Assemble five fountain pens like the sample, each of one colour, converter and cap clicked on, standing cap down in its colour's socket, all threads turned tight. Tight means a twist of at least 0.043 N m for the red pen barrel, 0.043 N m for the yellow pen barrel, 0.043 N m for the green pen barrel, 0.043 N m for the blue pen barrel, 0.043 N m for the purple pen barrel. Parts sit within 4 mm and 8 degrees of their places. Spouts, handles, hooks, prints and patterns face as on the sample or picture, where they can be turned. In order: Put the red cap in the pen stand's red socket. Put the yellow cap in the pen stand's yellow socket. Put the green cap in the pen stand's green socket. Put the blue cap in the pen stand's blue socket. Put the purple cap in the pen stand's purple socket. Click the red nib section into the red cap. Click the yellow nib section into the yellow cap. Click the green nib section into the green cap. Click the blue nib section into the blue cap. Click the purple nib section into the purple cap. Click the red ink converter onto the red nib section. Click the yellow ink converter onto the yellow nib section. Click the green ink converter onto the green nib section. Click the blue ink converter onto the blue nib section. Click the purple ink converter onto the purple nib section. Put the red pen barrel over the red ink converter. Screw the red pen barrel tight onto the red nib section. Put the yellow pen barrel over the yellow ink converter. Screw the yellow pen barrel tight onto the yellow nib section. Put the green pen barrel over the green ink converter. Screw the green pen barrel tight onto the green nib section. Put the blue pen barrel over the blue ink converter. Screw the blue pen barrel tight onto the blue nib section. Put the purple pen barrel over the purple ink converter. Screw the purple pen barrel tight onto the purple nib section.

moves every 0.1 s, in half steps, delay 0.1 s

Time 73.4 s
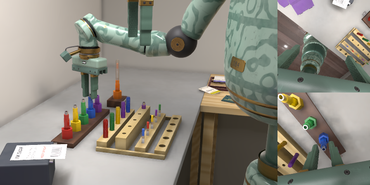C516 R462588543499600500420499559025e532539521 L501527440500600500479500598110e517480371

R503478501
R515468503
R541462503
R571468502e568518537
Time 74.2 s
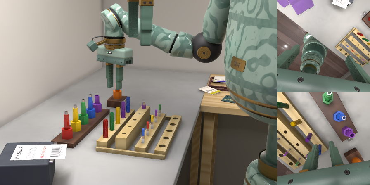C516 R485581544498600500420498559025e552544529 L501527440500600500479500598110e517480371

R598534505e589512471
R579540505e569510464
R555544503e544508460
R531542501e522506466
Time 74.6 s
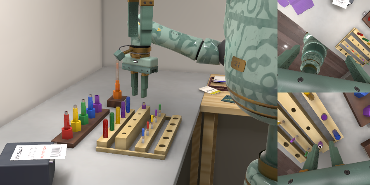C516 R503589545499600500420499559025e571547523 L501527440500600500479500598110e517480371

R512532500
R502518499
R500508500
hold
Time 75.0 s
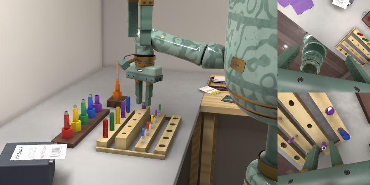C516 R506595545499600500420499559025e573548518 L501527440499600500479500598110e517480371

hold
hold
R500498500500500500481
hold
hold
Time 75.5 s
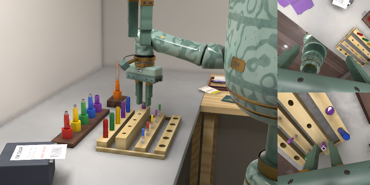C516 R506595545499600500420499559008e573548518 L501527440499600500479500598110e517480371

hold
R502494499
R502482499500500500497
R500462500500500500504
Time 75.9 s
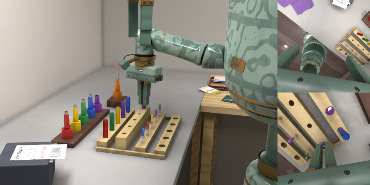C516 R506594545499600500420499559008e573548518 L501527440500600500479500598110e517480371

R501440502
R497422502
R488410503e493472595
R465422511
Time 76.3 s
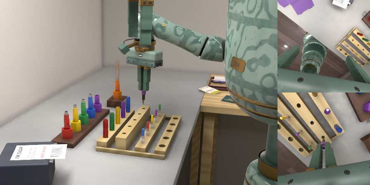C516 R505580545499600500420499559008e574546527 L501527440499600500479500598110e517480371

R430454523
R404482531
R396494533
R403502532
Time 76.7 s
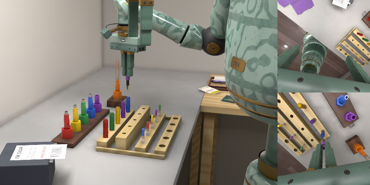C516 R490572550500600499420501559008e561541541 L501527440499600500479500598110e517480371

R411506529e410484485
R422510525e423484483
R436514521
R455516515
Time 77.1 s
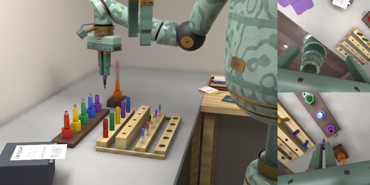C516 R470574557500600499420501559008e538536537 L501527440499600500479500598110e517480371

R474514506
R488510503
hold
R500500500
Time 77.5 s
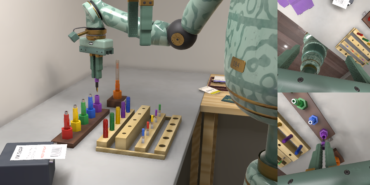C516 R466576558499600500420499559008e534536535 L501527440499600500479500598110e517480371

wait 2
R502506499
R500514500
R500522500
R500526500
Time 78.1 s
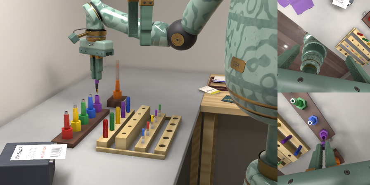C516 R466578558499600500420500559008e534536533 L501527440499600500479500598110e517480371

R502528499
R502528499
R500526500
R500522500
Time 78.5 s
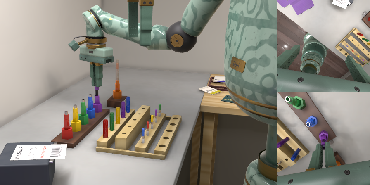C516 R466583558499600500420500559008e533537530 L501527440499600500479500598110e517480371

R502520499
R502518499
R502518499
R502524499
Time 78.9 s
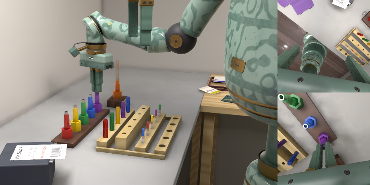C516 R466587558499600500420499560008e533538528 L501527440499600500479500598110e517480371

R503530498500500500500e504504495
R503534498
R504536500
R504534500
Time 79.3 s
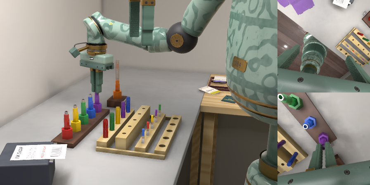C516 R466588557498600501420498560008e533537528 L502527440499600500479500598110e517480371

R504524500
R502510499
R502494499
R500480500
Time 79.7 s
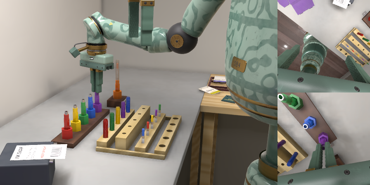C516 R466588557499600500420499560008e533538528 L501527440499600500479500598110e517480371

R500478500
hold
hold
hold
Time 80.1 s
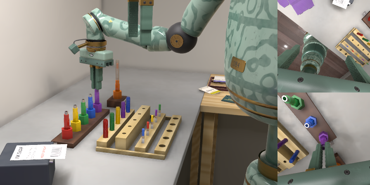C516 R466585557499600500420499560008e533538529 L501527440499600500479500598110e517480371

hold
hold
R500510500
R500520500
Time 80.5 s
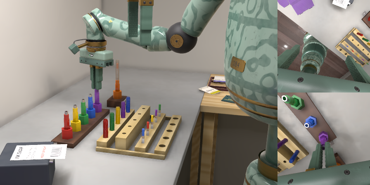C516 R466586558499600500420499560008e533537529 L501527440499600500479500598110e517480371

R500516500
hold
hold
hold
R502502499500500500516
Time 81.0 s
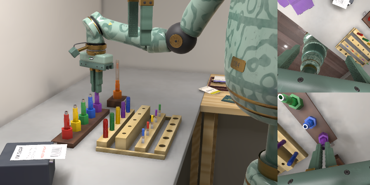C516 R466588557499600500420499560008e533538528 L501527440499600500479500598110e517480371

hold
hold
R500498500
hold
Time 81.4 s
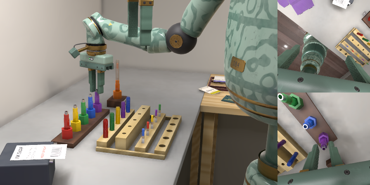C516 R466588557499600500420499560024e533538528 L501527440500600500479500598110e517480371

Re507498517
Re512496528
R501496502
R503488501
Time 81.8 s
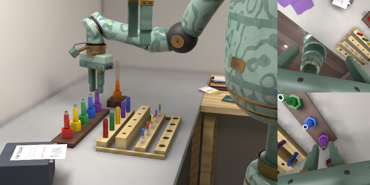C516 R466588557499600500420499559024e534537531 L501527440499600500479500598110e517480371

R502476496
R511466484500502500500e511506496
R525464467e522516482
R543474442500504500500
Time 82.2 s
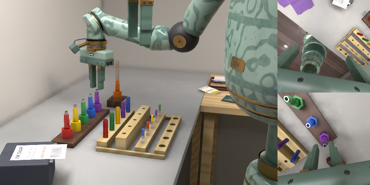C516 R467583556499600500420499560024e536538532 L501527440500600500479500598110e517480371

R554486426500506500500
R561496418499506498500
R563500417499504498500
R562504415499504498500e563520477
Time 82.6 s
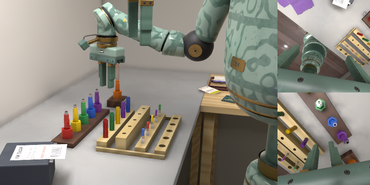C516 R478580542498600500422498563024e547544527 L501527440500600500479500598110e517480371

R562506415499506498500e564516483
R561508418499506498500e561512478
R561512418499504498500e560512465
R562514415499504498500e559510451
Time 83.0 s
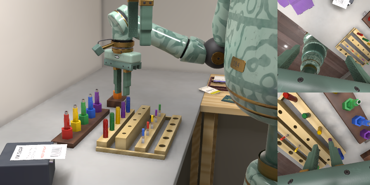C516 R491581525499600501424498566024e561547522 L501527440500600500479500598110e517480371

R561518418499506498500e561506441
R558526422e563502430
R552536430500504500500e560496440
R534552452500504500500e545494466
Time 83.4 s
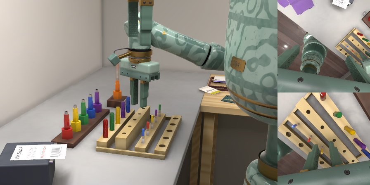C516 R504585508499600500427499568024e574549509 L501527440500600500479500598110e517480371

R516566476e526496489
R505564492497502499500e512498505
R502550499e505500509
R501534502e504500502
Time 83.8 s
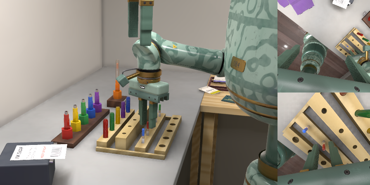C516 R508598501500600500428500570024e581548505 L501527440500600500479500598110e517480371

R501522502e502500496
hold
R500502500
hold
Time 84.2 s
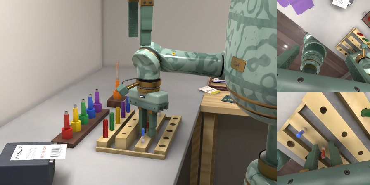C516 R508603501499600500429500570024e581548505 L501527440499600500479500598110e517480371

hold
R500498500500500500476
hold
hold
hold
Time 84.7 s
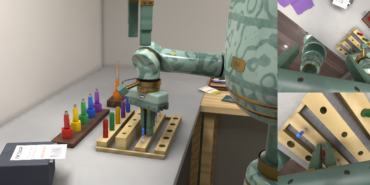C516 R508603501500600500429500570007e581548505 L501527440499600500479500598110e517480371

R500496500
R500488500
R500474500
R500452500
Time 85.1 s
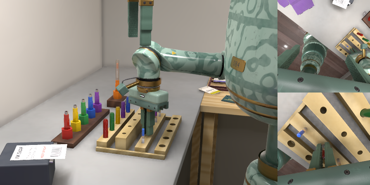C516 R508601501500600500428500570007e581548506 L501527440499600500479500598110e517480371

R491436501e483502538
R461438500e446504546
R427448499e410504541
R408458498e394500530
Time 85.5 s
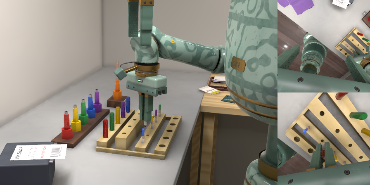C516 R503589501499600500428500570007e571548514 L502527440499600500479500598110e517480371

R403464497e393494519
R403468497e397488507
R403472497e402482495
R401476498e406476486
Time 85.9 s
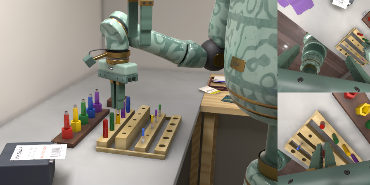C516 R482582500500600500428500570007e548546516 L501527440499600500479500598110e517480371

R402478499
R408482498501498502500
R420486498
R435492496
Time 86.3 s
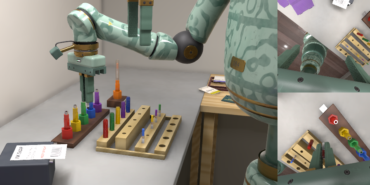C516 R462578500501600500428500569007e530539510 L501527440499600500479500598110e517480371

R450496497
R467502499
R481508499
R493506500
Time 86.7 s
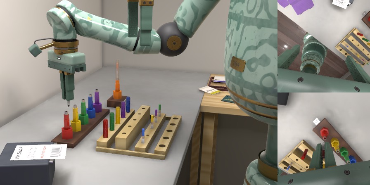C516 R452577499500600500428500569007e523535506 L501527440499600500479500598110e517480371

hold
hold
hold
hold
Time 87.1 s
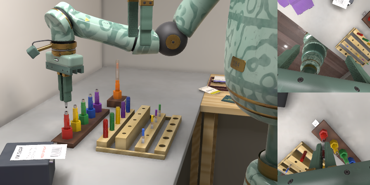C516 R452578499500600500428500569007e523535505 L501527440499600500479500598110e517480371

R500506500
R500512500
R500512500
R500510500e502502503
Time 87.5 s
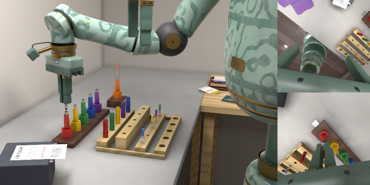C516 R451579499500600500428500569007e523535505 L501527440500600500479500598110e517480371

R500508500
R501506502
hold
R502500499
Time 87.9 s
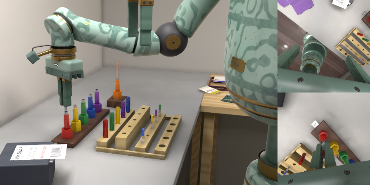C516 R451581499500600500428500569007e524536505 L501527440499600500479500598110e517480371

hold
hold
R500504500
R502508499
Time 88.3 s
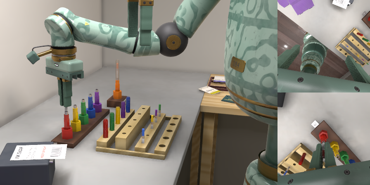C516 R451581499500600500428500569007e524536505 L501527440499600500479500598110e517480371

R503514501
R503522501
R505528501
R505534501
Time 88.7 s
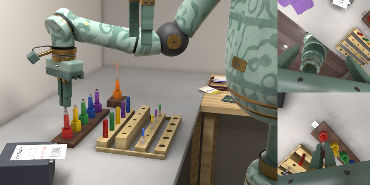C516 R451582499499600500428499569007e523535504 L502527440499600500479500598110e517480371

hold
hold
R504516502
R504504502
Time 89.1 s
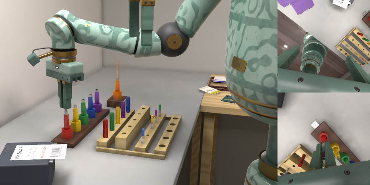C516 R451583499499600500428499569007e524536504 L502527440499600500479500598110e517480371

R501490502
R501480502
R501480502
hold
